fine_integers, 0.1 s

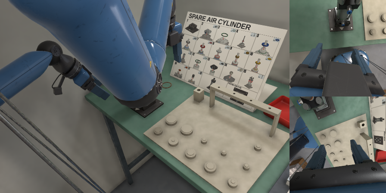R 506 -1 1042, 0 0 -100, 95 -30 0, 65. L 354 205 955, 46 -20 -86, -39 -92 0, 80. Base. Camera -8 -416 1431, 53 58 -61, 64 -75 -15
50559,-72,104178,25327,18556,62,6536,35396,20502,95456,28766,-5803,7756,8009,0,0,0

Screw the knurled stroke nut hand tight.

done
